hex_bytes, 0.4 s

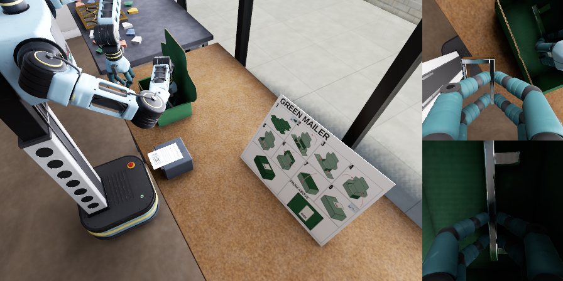R -199 830 865, -1 100 5, 88 -2 48, 6, tips 18 -12 130, 19 10 131, -19 12 130, -19 -10 131. L -359 676 813, 0 100 0, 100 0 0, 0, tips 19 7 131, 19 -9 131, -19 -8 131, -19 8 130. Base. Camera 1629, 0 79 61, 100 1 0

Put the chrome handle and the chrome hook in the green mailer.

7E87FD8138027FE81DFFF7FF73285A80093D8CA80091889880D6C08A6800800800800800800FFF800800800800800800800800800800800800800800800
